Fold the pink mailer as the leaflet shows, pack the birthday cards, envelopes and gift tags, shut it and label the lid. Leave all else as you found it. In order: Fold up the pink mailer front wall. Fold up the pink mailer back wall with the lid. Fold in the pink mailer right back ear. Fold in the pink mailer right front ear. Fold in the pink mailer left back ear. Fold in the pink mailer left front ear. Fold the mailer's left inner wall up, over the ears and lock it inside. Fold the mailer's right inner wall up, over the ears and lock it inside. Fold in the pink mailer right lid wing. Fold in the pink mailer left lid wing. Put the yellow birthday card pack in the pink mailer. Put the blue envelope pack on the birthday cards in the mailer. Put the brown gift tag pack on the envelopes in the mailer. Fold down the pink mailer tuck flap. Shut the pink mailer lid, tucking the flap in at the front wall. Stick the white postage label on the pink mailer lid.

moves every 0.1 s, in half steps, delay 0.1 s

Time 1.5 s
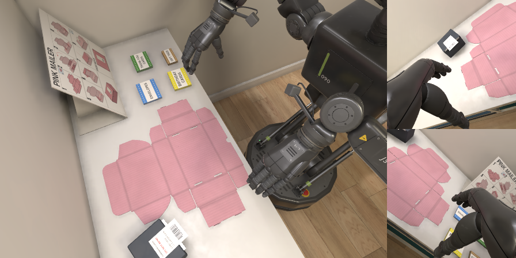C560 R505637388500600500414500448096t515488623i521606624m504606625r487607622l472604602e547583477 L542643299500600500586500552096t515512623i521394624m504394625r487393622l472396602e616613254

hold
hold
Rt501500500i500501500
Rt520512503i501507497m500504500r500501500
Rt550542495i502517492m500514497r499509497l499502499
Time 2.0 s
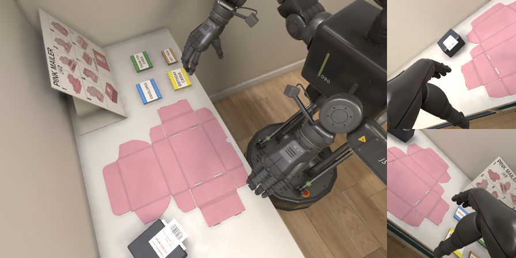C560 R504637388500600500414500448096t516488623i521606624m504606625r487607622l472604602e547583477 L542643298500600500586500552096t515512623i521394624m504394625r487393622l472396602e616613254

Rt558571477i504531479m500534488r498516493l495508495
Rt533588458i504529478m500534485r496529483l491514489
Rt493577456m501527483l491514486
Ri502509491m501514488r497519484l494509490
Rt483518490l497504495
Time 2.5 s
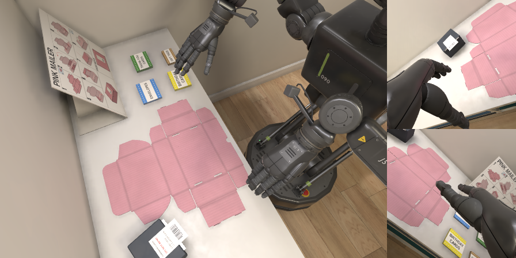C560 R504637388500600500414500448035t570592581i525637604m504648608r484637605l463618591e547583477 L542643298500600500586500552096t515512623i521394624m504394625r487393622l472396602e616613254

Rt494502501i502500500m500491508r499503498
Rt494493510i502490508m500445523r502469519l500492506
Rt488486515i502479515m500400500r505415513l506452514
Rt480481514i502481512m501406450r507399469l514423489
Rt481484510i502488506r506432442l515434458
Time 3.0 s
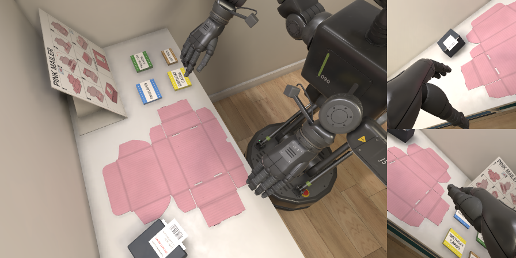C560 R504637388500600500414500448000t550591589i528620617m504568619r486580620l465586607e547583477 L542643298500600500586500552096t515512623i521394624m504394625r487393622l472396602e616613254

Rt487493502i501497501l513470453
Rt494496500i500499500l505496475
Rt499498501i500500499m500501494r500500494
Ri500501499r500502495l500501495
R500496504t500499500
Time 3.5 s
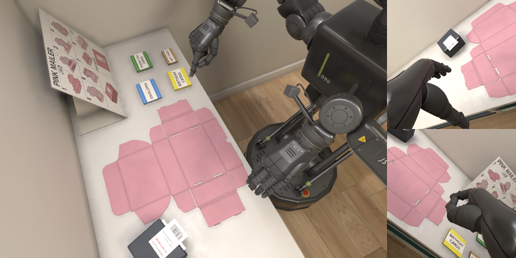C560 R504637388500600500414500448000t533579595i528607624m506540566r490536561l479537558e547583477 L542643298500600500586500552096t515512623i521394624m504394625r487393622l472396602e616613254

R493494509498502502500t500499499r500501499l500500498
R484490520496506502500t499499499r499500500l500500499
R474488531496508502500e510518521
R467486540494510501500e515522528
R460488548492512503500e514532532
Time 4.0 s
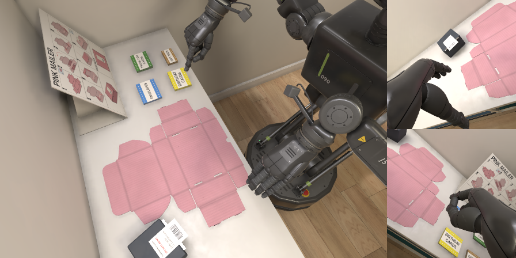C560 R500635393499600497412498452000t533578594i528606624m506540564r490538559l478537554e548586480 L542643298500600500586500552096t515512623i521394624m504394625r487393622l472396602e616614254

R455490557492514503500e512544538
R452496563490514501500e510552537
R452504563490512499500e508558535
R453514561490510497500e502566530
R453524555490508497500
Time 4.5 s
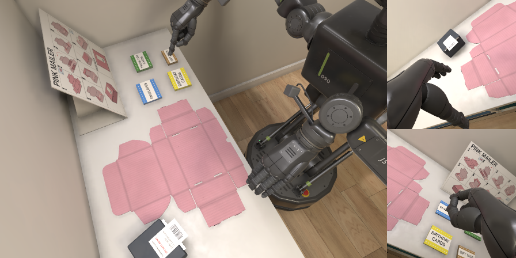C560 R487635408498599488407494463000t533578594i528606624m506540564r490538559l478537554e551599490 L542643299500600500586500552096t515512623i521394624m504394625r487393622l472396602e616613254

R456534547491506495500e490580519
R458544535493502493500e483580510
R462550518493498493500e472578497
R464554500495494493500e465576490
R466556482499490494500e456574479
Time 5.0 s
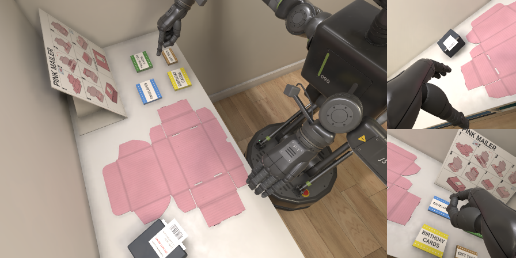C560 R475647417504598479406496465000t533578594i528606624m506540564r490538559l478537554e547620493 L542643299500600500586500552096t515512623i521394624m504394625r487393622l472396602e616614254

R470554466501486494500e450562466
R473548453505482495500e449552458
R477540443506478497500e447540451
R481534437508478499500e448528447
R486526434510478503500e450516446
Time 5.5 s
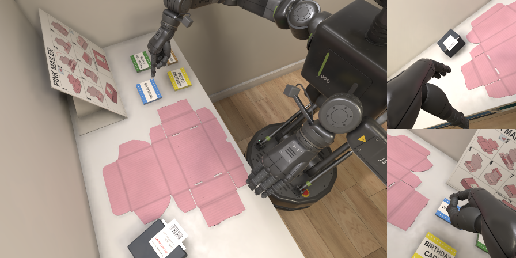C560 R467660407513598483413503451000t533578594i528606624m506540564r490538559l478537554e534635484 L542643298500600500586500552096t515512623i521394624m504394625r487393622l472396602e616613254

R488516434513478506500e454504446
R489508436513478506500e458496447
R493502443513480506500e462494447
R494498451513482508500e469492454
R495496459513484508500e474486461
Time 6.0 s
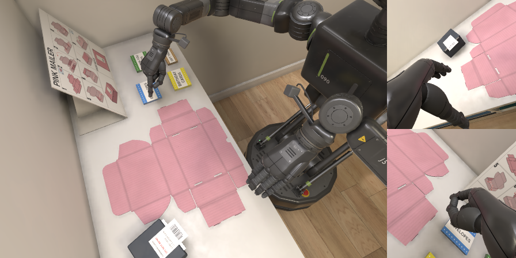C560 R463664391511599497424507435000t533578594i528606624m506540564r490538559l478537554e522637470 L542643298500600500586500552096t515512623i521394624m504394625r487393622l472396602e616613254

R496494467511488507500e480488467
R497492475507492505500e485490474
R500494484506494503500e490494481
R501494492e495498489
Re498498498
